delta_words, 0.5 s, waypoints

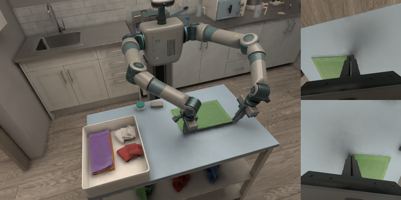R 138 892 719, -6 98 20, -25 -20 95, 3. L 449 892 793, -22 96 16, 22 21 -95, 4. Base. Camera 1761, -5 66 75, 100 7 0

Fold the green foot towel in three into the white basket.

R right 4 up 8 near 4 tipnear 1 open 23 L right 2 up 9 near 5 open 22 B500500500
